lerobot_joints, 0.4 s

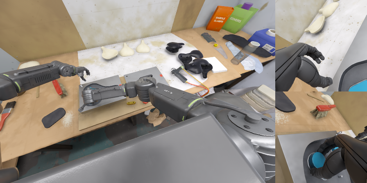R joints 59 -9 -92 66 27 -56 57, 495 208 50, 5 1 -100, 83 55 5, 38, tips 13 13 104, 20 63 105, 5 64 106, -9 36 47, -18 35 43. L joints 90 34 -120 69 90 -26 17, 664 201 117, 1 0 -100, -92 39 -1, 44, tips 13 -11 105, 20 -68 106, 5 -68 106, -8 -34 55, -18 -33 50. Torso joints 730. Camera 120 -19 635, 50 -16 -85, -31 -95 0
{"right_j1.pos": 59.0, "right_j2.pos": -9.2, "right_j3.pos": -92.2, "right_j4.pos": 65.8, "right_j5.pos": 26.6, "right_j6.pos": -55.6, "right_j7.pos": 57.4, "right_grip.pos": 47, "right_thumb_x.pos": 12.7, "right_thumb_y.pos": 13.0, "right_thumb_z.pos": 104.5, "right_index_x.pos": 20.1, "right_index_y.pos": 63.4, "right_index_z.pos": 105.3, "right_middle_x.pos": 5.2, "right_middle_y.pos": 63.8, "right_middle_z.pos": 105.6, "right_ring_x.pos": -8.7, "right_ring_y.pos": 36.3, "right_ring_z.pos": 47.1, "right_little_x.pos": -18.4, "right_little_y.pos": 34.9, "right_little_z.pos": 42.8, "left_j1.pos": 89.9, "left_j2.pos": 34.2, "left_j3.pos": -119.9, "left_j4.pos": 68.5, "left_j5.pos": 89.9, "left_j6.pos": -25.5, "left_j7.pos": 17.3, "left_grip.pos": 55, "left_thumb_x.pos": 12.5, "left_thumb_y.pos": -10.7, "left_thumb_z.pos": 104.9, "left_index_x.pos": 20.4, "left_index_y.pos": -67.9, "left_index_z.pos": 105.6, "left_middle_x.pos": 5.5, "left_middle_y.pos": -67.6, "left_middle_z.pos": 106.0, "left_ring_x.pos": -8.5, "left_ring_y.pos": -34.1, "left_ring_z.pos": 55.2, "left_little_x.pos": -17.8, "left_little_y.pos": -32.6, "left_little_z.pos": 49.8, "t1.pos": 730.4}

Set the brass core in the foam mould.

{"right_j1.pos": 59.4, "right_j2.pos": -8.8, "right_j3.pos": -91.9, "right_j4.pos": 66.9, "right_j5.pos": 26.8, "right_j6.pos": -56.4, "right_j7.pos": 57.5, "right_grip.pos": 54, "right_thumb_x.pos": 12.7, "right_thumb_y.pos": 11.5, "right_thumb_z.pos": 104.5, "right_index_x.pos": 20.1, "right_index_y.pos": 66.5, "right_index_z.pos": 105.3, "right_middle_x.pos": 5.2, "right_middle_y.pos": 67.2, "right_middle_z.pos": 105.6, "right_ring_x.pos": -8.7, "right_ring_y.pos": 34.3, "right_ring_z.pos": 50.1, "right_little_x.pos": -18.4, "right_little_y.pos": 34.9, "right_little_z.pos": 44.8, "left_j1.pos": 89.9, "left_j2.pos": 34.2, "left_j3.pos": -119.9, "left_j4.pos": 68.6, "left_j5.pos": 89.8, "left_j6.pos": -25.5, "left_j7.pos": 17.4, "left_grip.pos": 55, "left_thumb_x.pos": 12.5, "left_thumb_y.pos": -10.8, "left_thumb_z.pos": 104.9, "left_index_x.pos": 20.3, "left_index_y.pos": -67.8, "left_index_z.pos": 105.6, "left_middle_x.pos": 5.5, "left_middle_y.pos": -67.6, "left_middle_z.pos": 106.0, "left_ring_x.pos": -8.5, "left_ring_y.pos": -34.1, "left_ring_z.pos": 55.0, "left_little_x.pos": -17.4, "left_little_y.pos": -32.5, "left_little_z.pos": 49.5, "t1.pos": 730.4}
